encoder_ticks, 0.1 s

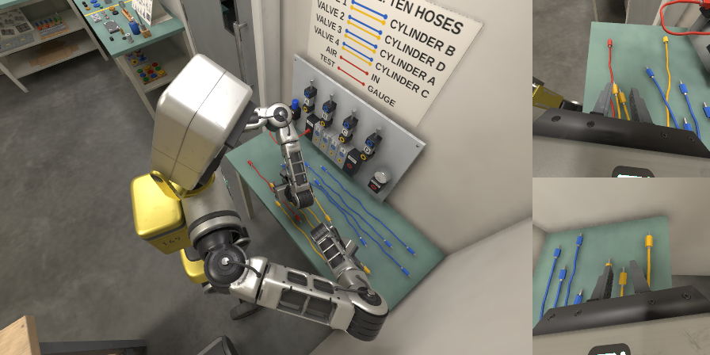R joints 84 40 -128 112 36 -91 -25, 428 -302 65, 43 -59 -68, -87 -48 -13, 31. L joints 84 -2 -124 91 93 -108 5, 319 119 90, -8 79 -61, 100 4 -8, 31. Torso joints 466. Base. Camera 110 -379 986, 16 51 -84, 93 -37 -5
3003,2505,595,3321,2454,1008,1766,31,3009,2024,636,3081,3110,825,2107,31,466,0,0,2048

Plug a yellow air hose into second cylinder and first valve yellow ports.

2998,2522,586,3278,2487,970,1770,31,2995,1960,620,3009,3167,839,2159,31,465,0,0,2048
